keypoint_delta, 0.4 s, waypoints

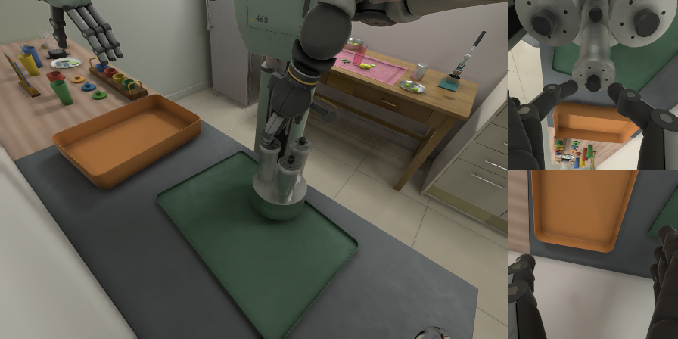R -385 223 597, 0 100 0, 93 0 -36, 126, tips 0 -75 145, 23 74 147, 0 74 147, -23 74 147. L 68 326 440, -21 97 15, -52 1 -85, 32, tips 0 25 144, 23 -93 137, 0 -24 146, -23 -89 139. Base. Camera 560, 5 71 70, 100 -7 0

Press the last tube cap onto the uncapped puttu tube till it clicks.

R500500501499501499499500499 L525446498497501495503501505t500503501i500491493m500497500r500488491 B500500500
